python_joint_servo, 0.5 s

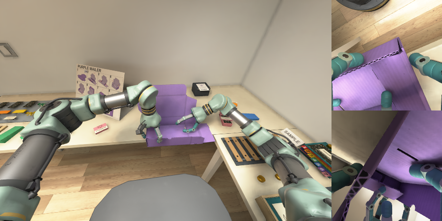R joints 50 43 -42 88 -100 89 5, 530 -151 45, 3 81 -58, -100 5 1, 73, tips 0 -45 147, 38 23 147, -38 22 146. L joints 86 16 -84 98 -128 114 134, 460 8 60, -5 -5 -100, -1 100 -5, 74, tips 0 44 147, 39 -23 146, -39 -23 146. Torso joints 270. Base. Head -7 40. Camera 107 -11 515, 76 -9 -65, -12 -99 0
right.servo_j([0.869, 0.749, -0.741, 1.534, -1.749, 1.554, 0.093])
right.gripper.move(0.073)
right.move_thumb(0.000, -0.045, 0.147)
right.move_index(0.038, 0.023, 0.147)
right.move_middle(-0.038, 0.022, 0.146)
left.servo_j([1.496, 0.281, -1.462, 1.706, -2.229, 1.991, 2.347])
left.gripper.move(0.074)
left.move_thumb(0.000, 0.044, 0.147)
left.move_index(0.039, -0.023, 0.146)
left.move_middle(-0.039, -0.023, 0.146)
torso.move(0.270)
base.move(0.000, 0.000, 0.000)
head.move(-0.122, 0.700)

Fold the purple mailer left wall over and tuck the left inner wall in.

right.servo_j([0.845, 0.740, -0.742, 1.527, -1.756, 1.528, 0.070])
right.gripper.move(0.092)
right.move_thumb(0.000, -0.040, 0.147)
right.move_index(0.076, 0.018, 0.143)
right.move_middle(-0.039, 0.023, 0.146)
left.servo_j([1.501, 0.261, -1.501, 1.575, -2.117, 2.031, 2.145])
left.gripper.move(0.064)
left.move_thumb(0.000, 0.040, 0.147)
left.move_index(0.035, -0.020, 0.146)
left.move_middle(-0.033, -0.019, 0.147)
